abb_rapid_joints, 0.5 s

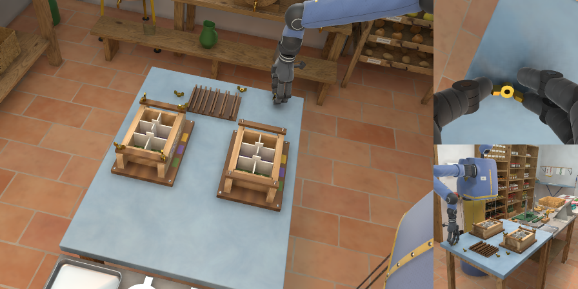R joints 99 71 -122 91 -67 2 -18, 673 -670 6, 0 0 -100, -62 78 0, 29, tips 0 -26 176, 15 21 176, -15 30 178. Torso joints 777. Base. Camera 413 602 1108, 24 -62 -75, -89 -45 9
MoveAbsJ [99.0,70.6,-121.8,91.3,-66.7,2.0,-18.0], vmax, fine, tool0;
g_MoveTo 29.2;
Set_thumb [0.0,-26.2,175.6];
Set_index [15.2,21.3,176.1];
Set_middle [-15.2,29.6,178.1];
Set_torso [777.4];
Set_base [0.0,0.0,0.0];

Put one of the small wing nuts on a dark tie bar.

MoveAbsJ [102.6,72.9,-118.6,101.6,-73.0,-0.2,-11.8], vmax, fine, tool0;
g_MoveTo 17.2;
Set_thumb [0.0,-26.0,176.1];
Set_index [15.2,25.0,177.2];
Set_middle [-15.2,23.6,177.3];
